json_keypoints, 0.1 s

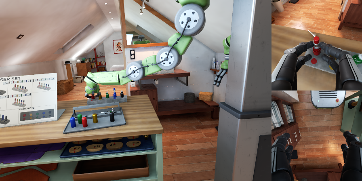R 356 -155 127, 0 0 -100, 0 100 0, 126, tips 18 -74 147, 18 74 147, -18 74 147, -18 -74 147. L 520 762 74, 77 26 -58, 29 -96 -4, 11, tips 18 12 146, 18 -14 148, -18 -21 146, -18 21 147. Base. Camera -585 448 369, 97 -1 -25, -3 -100 -7
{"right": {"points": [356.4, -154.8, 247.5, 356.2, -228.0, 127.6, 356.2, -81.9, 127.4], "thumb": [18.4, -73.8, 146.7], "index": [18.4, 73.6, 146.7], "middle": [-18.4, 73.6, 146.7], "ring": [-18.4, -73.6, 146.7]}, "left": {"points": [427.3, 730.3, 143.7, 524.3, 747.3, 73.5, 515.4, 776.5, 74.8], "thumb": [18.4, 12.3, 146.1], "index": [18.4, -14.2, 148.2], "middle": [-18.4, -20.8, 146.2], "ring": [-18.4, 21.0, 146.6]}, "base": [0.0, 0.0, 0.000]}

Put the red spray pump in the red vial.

{"right": {"points": [356.6, -154.8, 247.5, 356.3, -227.8, 127.5, 356.4, -81.7, 127.6]}, "left": {"points": [427.7, 730.4, 143.0, 523.1, 752.3, 72.8, 517.2, 771.5, 73.7], "thumb": [18.4, 13.8, 146.5], "index": [18.4, -13.2, 147.7], "middle": [-18.4, -20.4, 146.2], "ring": [-18.4, 20.5, 146.5]}, "base": [0.1, 0.0, 0.000]}
